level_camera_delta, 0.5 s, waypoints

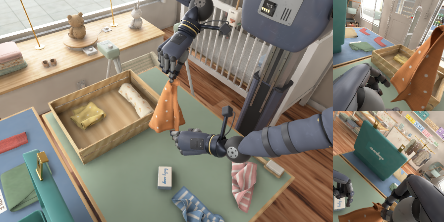R 31 451 571, -13 98 -16, -63 -21 -75, 0, tips 14 36 124, 18 49 125, 6 45 62, -10 43 56, -22 42 51. L 73 618 495, -17 62 77, 98 6 17, 28, tips 15 -17 125, 15 -77 126, 6 -43 75, -10 -40 66, -22 -39 60. Base. Camera 1604, 2 72 69, 100 -3 0

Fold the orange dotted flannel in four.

R500500500t503518494i502482491m500500501r500500500l501499501 L494514515500500500501t500500500m500500500r500500500l500500500 B500500500
